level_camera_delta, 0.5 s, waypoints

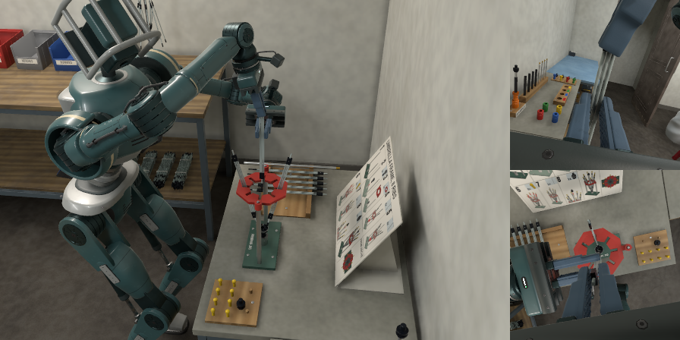R 4 666 1211, 26 97 -5, -13 -2 -99, 11. L 5 739 1215, -13 0 -99, -99 -1 13, 12. Base. Camera 1149, -1 58 82, 100 2 0

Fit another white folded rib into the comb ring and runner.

R500500500500500500489 L500500500500500500488 B500500500
